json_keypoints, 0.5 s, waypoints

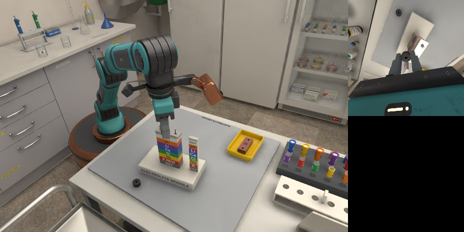R 975 -23 210, 0 0 -100, -94 34 0, 24. Camera 1478 -254 649, -72 38 -58, 50 86 -7
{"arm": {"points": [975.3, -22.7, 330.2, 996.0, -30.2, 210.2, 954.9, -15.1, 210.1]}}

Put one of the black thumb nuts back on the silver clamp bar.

{"arm": {"points": [972.1, 4.0, 344.3, 980.1, 9.9, 224.3, 964.4, -2.4, 224.3]}}
